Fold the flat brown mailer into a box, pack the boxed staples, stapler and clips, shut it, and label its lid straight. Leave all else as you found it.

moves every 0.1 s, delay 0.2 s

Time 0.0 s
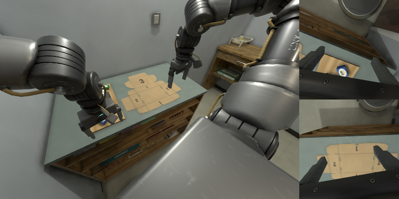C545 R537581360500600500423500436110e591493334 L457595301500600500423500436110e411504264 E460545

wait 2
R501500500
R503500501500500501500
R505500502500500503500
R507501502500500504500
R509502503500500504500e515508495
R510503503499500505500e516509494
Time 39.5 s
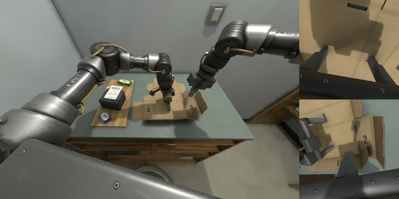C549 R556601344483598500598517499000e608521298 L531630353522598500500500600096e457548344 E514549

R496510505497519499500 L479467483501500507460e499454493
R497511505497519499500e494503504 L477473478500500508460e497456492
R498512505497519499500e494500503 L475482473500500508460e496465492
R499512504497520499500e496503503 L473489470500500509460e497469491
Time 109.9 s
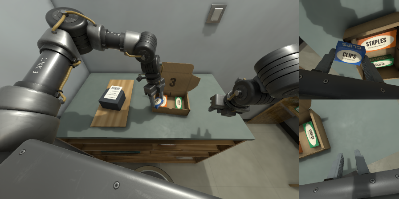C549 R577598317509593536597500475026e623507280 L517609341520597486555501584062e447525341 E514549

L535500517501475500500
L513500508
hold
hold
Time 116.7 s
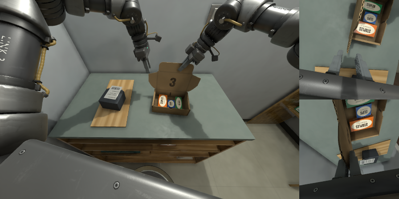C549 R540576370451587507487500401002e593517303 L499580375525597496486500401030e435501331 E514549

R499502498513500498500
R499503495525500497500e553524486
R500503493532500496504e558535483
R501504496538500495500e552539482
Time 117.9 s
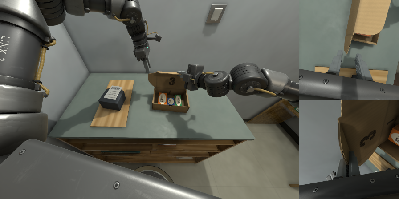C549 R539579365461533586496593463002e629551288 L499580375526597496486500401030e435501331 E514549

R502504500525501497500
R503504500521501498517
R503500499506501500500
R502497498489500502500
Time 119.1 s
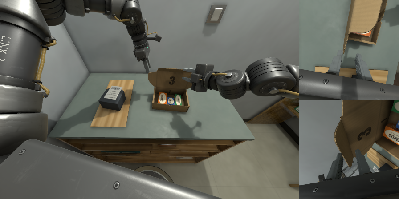C549 R544573356459542581496588453030e634543283 L499580375526597496486500401030e436501331 E514549

R527495487493451477500e501474491
R528494487497449476500e488465503
R528492487501448475500
R530494491506448475500
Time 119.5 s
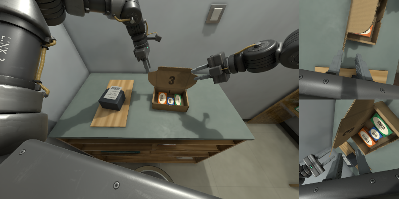C549 R554572351438567542550574455030e638533275 L498580375525597496486500401030e435502331 E514549

R532497497510449477500
R529503507514449479500
R523511517519448482500
R515517525522448485500e453476521
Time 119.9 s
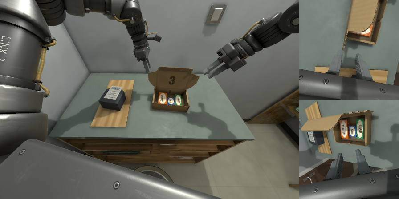C549 R569570349450586504585548523030e622510282 L499580375525597496486500401030e435501331 E514549

R509520528524449489500
R505519529526448493500
R503520529527448498500e487511515
R502516523521459501500
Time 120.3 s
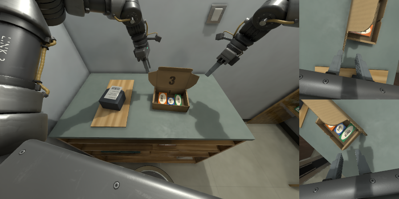C549 R573576358462592502556522580030e609504288 L499580375526597496486500401030e436501331 E514549

R502510513511479501500
R500502504
hold
hold
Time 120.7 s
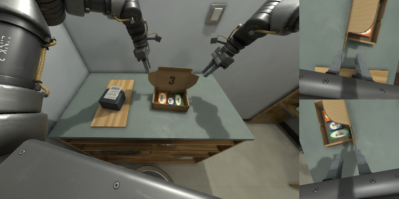C549 R574581365460591505513500599030e605508292 L499580375525597496486500401030e435501331 E514549

R494512508500499500496 L502513506500499500496
R489524516500498500500 L505525512500498500500
R488527515500498500495 L505527511500498500495
R492518508500500500495 L504519505500499500495
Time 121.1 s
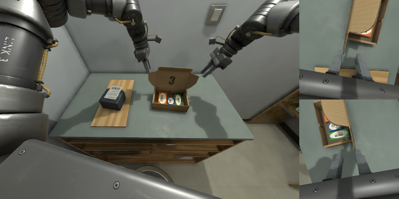C549 R572583368460591505512500599027e604509295 L499583377525597497487500401030e436503333 E514549

R496507500 L502508499
R499501497500500500495 L501501496500500500495
hold
R500500501500500500495 L500500500500500500495
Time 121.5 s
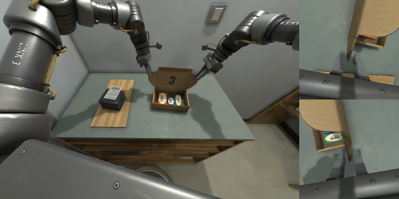C549 R569590370460592504512500599016e601514299 L500590378525597497488500401016e438508335 E514549

hold
R500500500500500500497 L500500501500500500497
hold
R500499499500500500497 L500499499500500500497
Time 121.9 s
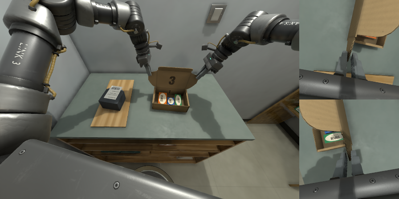C549 R569590370460592504512500599006e601514298 L501590378525597497488500401006e438508334 E514549

hold
R499500499500504500500 L500500498500496500500
R497501491501523496500 L501500491502477502500
R494501482501544492500 L502501482503456504500
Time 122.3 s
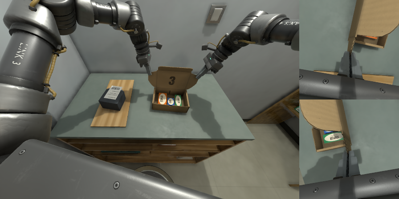C549 R569590370460592505512500599002e600514298 L500590378525597497489500401003e438508335 E514549

R489502477500556491504 L506502475503444504504
R485503477499559493500 L510503474503441503500e515495497
R481504482498559497500 L513504478501441500500e526496498
R479505485498558501500 L516505480500442497500e531500499
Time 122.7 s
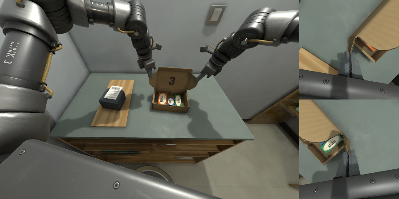C549 R567590364480595525568495573002e610511292 L502590371517597515549505413003e435507335 E514549

R479506488499554504500 L517506483501445494500
R480508489502548506500e477501512 L516509484503452493500e528502498
R486513486509531505500 L510513483510469493500e521495494
R493518482517513502500 L503518481518487494500e517495494
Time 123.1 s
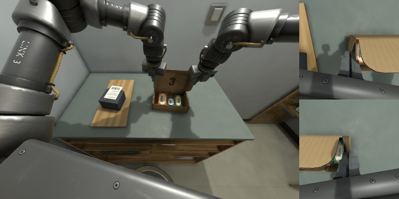C549 R559591357502595532600497503002e603509295 L508591363505596527597502474003e446506333 E514549

R497522481522503499500 L499523480523497496500e522500496
R498525482524501498500 L498525482525499496500e542501490
R498527485524500497500 L498527485525500497500e564504482
R498526487522499498500 L498526488524500497500e577510474
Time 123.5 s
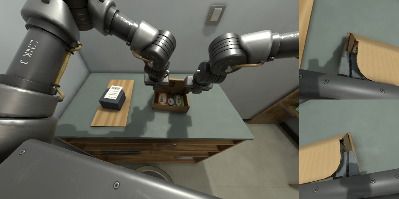C549 R556598350508583555599502484002e602511297 L509597356505585553600498493003e455504332 E514549

R498517493514499499500 L499517492515501498500e557511479
Le524506490
R499501500 L499502500500500500500
L499501500
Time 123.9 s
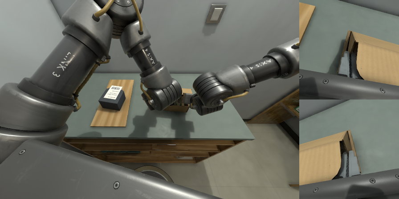C549 R555606346509566575599504485002e593517303 L508605351508567574600497492003e481507323 E514549

hold
R500500500499500500512 L500501500499500500490
hold
hold
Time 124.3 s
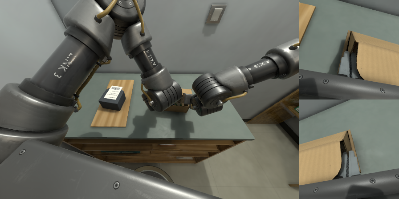C549 R556606345509566575599503485003e593518303 L508606351508567574600497492003e482507322 E514549

hold
R499496495e493490498
R498489485e480475495
R501487482e483472492
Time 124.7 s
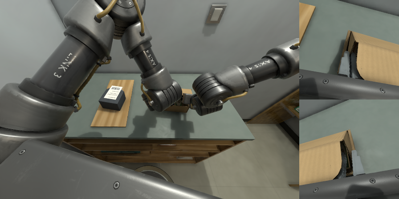C549 R556606345509566574599504485014e593518303 L508606351508567574600497492002e482507322 E514549

R508492487e500485492
R521495496
R534492503
R536487510494508501540
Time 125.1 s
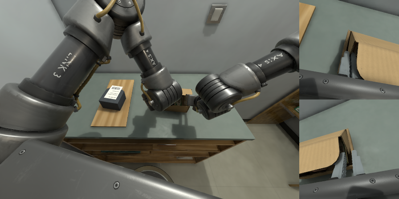C549 R559601340509566574599503485014e593509299 L509605351509567574600497491002e483507322 E514549

R528483515484521502540
R515478518476531504540 L500501501500500499500
R506475518473536507540
R497477515473538512540e464483505
